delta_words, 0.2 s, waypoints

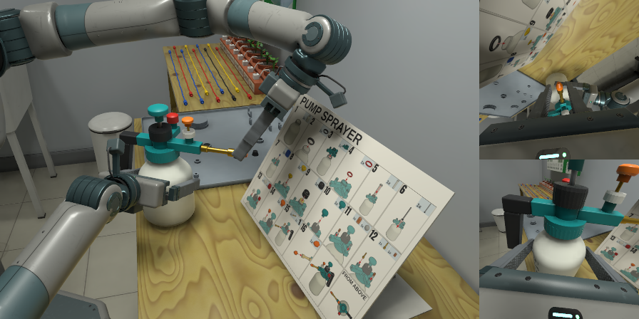R -166 500 755, 28 42 86, 95 0 -31, 128. L 6 394 704, -54 84 3, -27 -14 -95, 39. Base. Camera 593, 0 51 86, 100 0 0

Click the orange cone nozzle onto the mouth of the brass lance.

R left 1 tipaway 0 L right 11 up 48 near 1 tipaway 0 open 22 B500500500
